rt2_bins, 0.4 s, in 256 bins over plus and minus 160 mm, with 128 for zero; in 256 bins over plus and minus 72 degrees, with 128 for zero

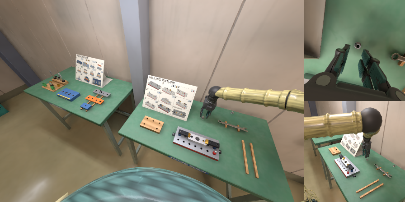R 797 -257 923, -1 0 -100, -15 -99 0, 34. Base. Camera 130 18 1643, 69 17 -70, 24 -97 0

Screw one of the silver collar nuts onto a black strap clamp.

0 138 121 108 128 128 138 178 128 128 128
